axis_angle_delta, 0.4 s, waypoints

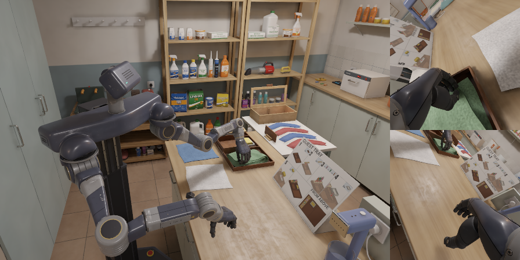R 506 83 114, 0 0 -100, 12 99 0, 68, tips 15 5 124, 21 88 125, 4 88 125, -13 88 122, -27 87 110. L 275 686 32, -6 3 -100, -86 50 7, 3, tips 17 -46 118, 21 -65 124, 4 -65 123, -13 -68 122, -28 -69 110. Base. Camera 872 -571 927, -54 71 -45, 79 61 1

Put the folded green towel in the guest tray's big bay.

right position: 0.0 0.0 0.0; gripper: 6.8; thumb: 0.0 0.0 0.0; index: 0.0 0.0 0.0; middle: 0.0 0.0 0.0; ring: 0.0 0.0 0.0; little: -0.1 0.3 -0.1
left position: 0.4 -0.2 0.0; rotation: -0.38 0.72 0.57 0.1; gripper: 1.1; thumb: -0.2 0.9 0.4; index: 0.0 0.3 0.0; middle: 0.0 0.0 0.2; ring: 0.0 0.7 0.0; little: 0.0 0.6 0.0
base: 0.0 0.0 0.0
